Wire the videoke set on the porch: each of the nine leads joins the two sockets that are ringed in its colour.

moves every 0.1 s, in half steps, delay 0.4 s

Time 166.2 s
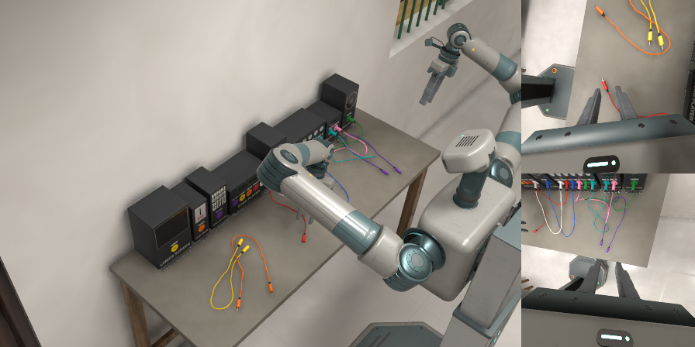C544 R658825676476596489567525570034e743804660 L546881580485594470410500543034e519779534

hold
hold
hold
hold
hold
hold
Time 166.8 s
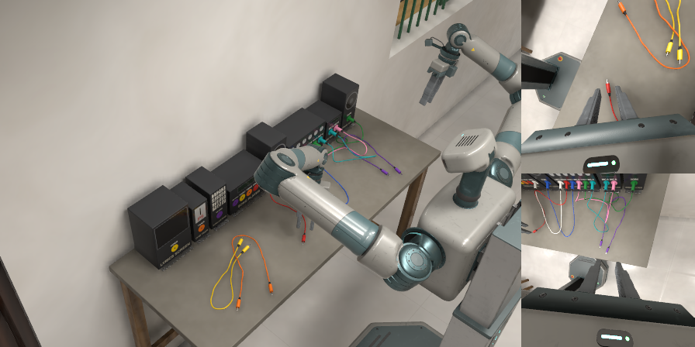C544 R658825676476596489567525570034e743804660 L546887577493594467402500521034e517782533

L500500500
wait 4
L499514494500498500493
L498532489500496500488
L499548486500494500500
L499554486
L500550488
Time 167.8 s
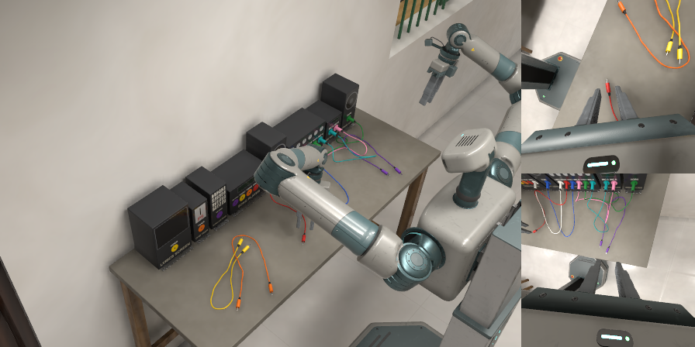C544 R658825676476596489567525570034e743804660 L546887578493594467402500521034e517782534

L499542492
L501526496
hold
hold
L500500498502500500477
